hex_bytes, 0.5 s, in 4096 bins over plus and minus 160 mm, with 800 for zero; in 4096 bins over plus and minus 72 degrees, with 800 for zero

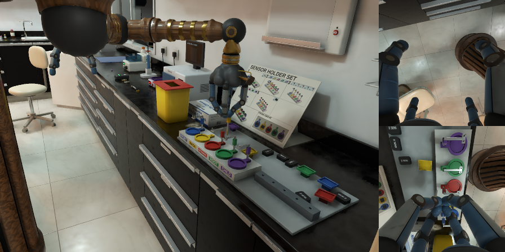R 145 339 938, 0 100 0, -96 0 26, 6, tips 0 -12 177, 12 -1 177, -1 13 177, -14 1 177. L -486 242 1184, 0 100 0, 90 0 -45, 195, tips 0 110 179, 110 0 179, 0 -110 179, -110 0 179. Base. Camera 506, 1 39 92, 100 -4 0

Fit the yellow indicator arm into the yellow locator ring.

65AB1A8087FD800806FFF80080080080080F80080D8018018007F1800800800800800800800000800800800800800800800800800800800800800800800
